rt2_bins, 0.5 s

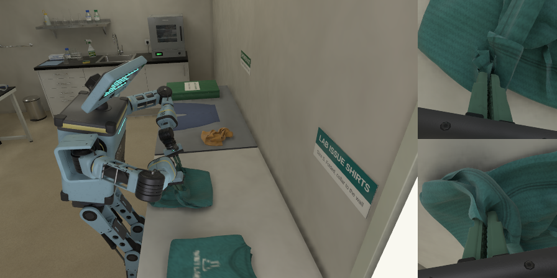R 381 -106 110, 28 19 -94, -95 22 -24, 4. L 376 117 113, 28 -20 -94, -94 -25 -23, 3. Base. Camera 476 -1204 1042, 6 86 -50, 100 -8 -3

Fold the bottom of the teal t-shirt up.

0 111 128 99 128 128 128 255 110 128 97 128 128 128 250 128 128 128
